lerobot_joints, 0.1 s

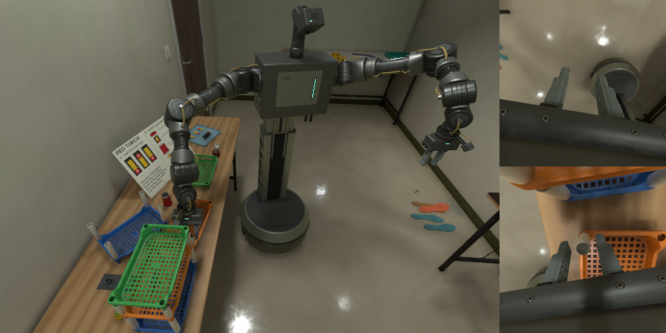R joints 89 52 -124 66 -47 7 119, 590 -556 104, 21 -4 -98, -15 -99 0, 36. L joints 120 39 -128 81 -76 25 120, 578 412 336, 0 1 -100, -13 -99 -1, 36. Torso joints 812. Base. Camera 1181 -434 943, -75 15 -65, 18 98 1
{"right_j1.pos": 89.1, "right_j2.pos": 52.1, "right_j3.pos": -123.8, "right_j4.pos": 66.2, "right_j5.pos": -46.6, "right_j6.pos": 6.8, "right_j7.pos": 118.5, "right_grip.pos": 33, "left_j1.pos": 119.9, "left_j2.pos": 39.1, "left_j3.pos": -128.4, "left_j4.pos": 81.4, "left_j5.pos": -75.5, "left_j6.pos": 24.9, "left_j7.pos": 120.5, "left_grip.pos": 33, "t1.pos": 812.4, "forward.pos": 0.0, "left.pos": 0.0, "turn_left.pos": 0.0}

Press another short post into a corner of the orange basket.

{"right_j1.pos": 95.6, "right_j2.pos": 54.9, "right_j3.pos": -122.1, "right_j4.pos": 73.7, "right_j5.pos": -53.6, "right_j6.pos": 4.3, "right_j7.pos": 120.4, "right_grip.pos": 33, "left_j1.pos": 119.9, "left_j2.pos": 39.1, "left_j3.pos": -128.4, "left_j4.pos": 81.5, "left_j5.pos": -75.5, "left_j6.pos": 24.9, "left_j7.pos": 120.5, "left_grip.pos": 33, "t1.pos": 812.3, "forward.pos": 0.0, "left.pos": 0.0, "turn_left.pos": 0.0}
